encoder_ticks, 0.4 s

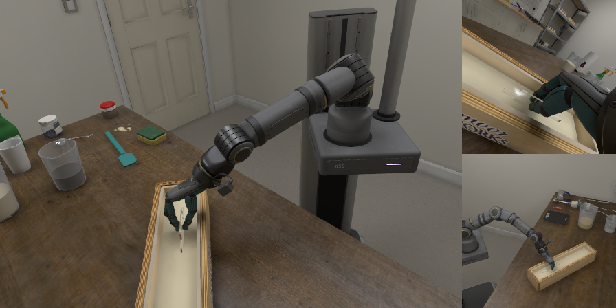R joints 11 59 -53 67 26 30 44, 506 -456 78, 23 -12 -97, 1 -99 13, 2, tips 13 30 104, 19 43 106, 3 46 105. Torso joints 545. Camera 1037 -270 592, -84 -10 -53, -6 99 -8
2177,2715,1443,2814,2347,2395,2549,2,13,30,104,19,43,106,3,46,105,545

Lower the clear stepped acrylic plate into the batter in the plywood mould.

2177,2716,1443,2814,2347,2395,2549,14,13,25,104,18,52,105,3,52,105,545
